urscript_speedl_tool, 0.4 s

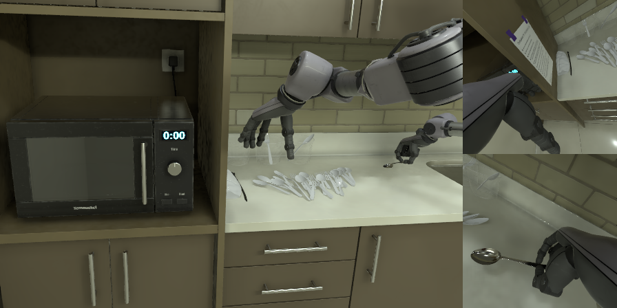R 693 527 1624, -22 97 -3, -29 -4 96, 0, tips 15 34 109, 21 51 110, 5 44 66, -12 42 59, -27 39 54. L 111 302 1009, 0 100 0, 64 0 -77, 96, tips 15 12 123, 26 -105 124, 5 -106 125, -16 -106 122, -40 -102 103. Base. Camera 574, 1 30 95, 100 -4 0

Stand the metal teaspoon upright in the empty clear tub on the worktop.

speedl(in_tool([0.064, -0.001, -0.109, -0.37, -0.57, -0.67]), a=5) # right
rq_move(255) # right
set_thumb([0.000, 0.002, -0.001]) # right
set_index([0.000, 0.000, 0.000]) # right
set_middle([0.000, 0.000, 0.000]) # right
set_ring([0.000, 0.000, 0.000]) # right
set_little([-0.001, 0.002, -0.003]) # right
speedl(in_tool([0.000, 0.000, 0.000, 0.00, 0.00, 0.00]), a=5) # left
rq_move(0) # left
set_thumb([0.000, 0.000, 0.000]) # left
set_index([0.000, 0.000, 0.000]) # left
set_middle([0.000, 0.000, 0.000]) # left
set_ring([0.000, 0.000, 0.000]) # left
set_little([0.000, 0.000, 0.000]) # left
set_base([0.000, 0.000, 0.000])
